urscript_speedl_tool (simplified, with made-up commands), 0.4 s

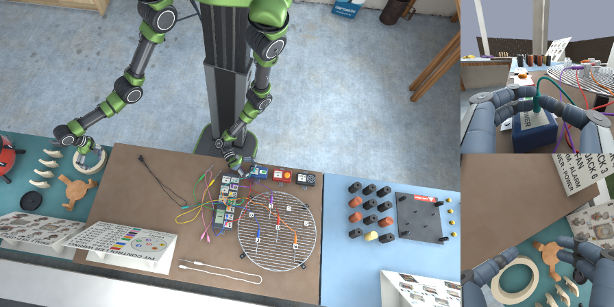R -697 1373 562, 2 90 -43, -50 -37 -79, 55, tips 0 -36 134, 12 36 135, -12 36 135. L 130 1474 562, 91 1 -41, -41 8 -91, 3, tips 0 10 126, 12 -10 130, -12 -11 130. Base. Camera 2389, 0 91 41, 100 0 0

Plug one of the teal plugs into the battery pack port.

right: speedl(in_tool([0.000, 0.000, 0.000, 0.00, 0.00, 0.00]), a=5)
right: rq_move(143)
right: set_thumb([0.000, 0.000, 0.000])
right: set_index([0.000, 0.000, 0.000])
right: set_middle([0.000, 0.000, 0.000])
left: speedl(in_tool([-0.013, -0.002, 0.002, -0.01, -0.04, -0.01]), a=5)
left: rq_move(255)
left: set_thumb([0.000, 0.000, 0.000])
left: set_index([0.000, 0.000, 0.000])
left: set_middle([0.000, 0.000, 0.000])
set_base([0.000, 0.000, 0.000])
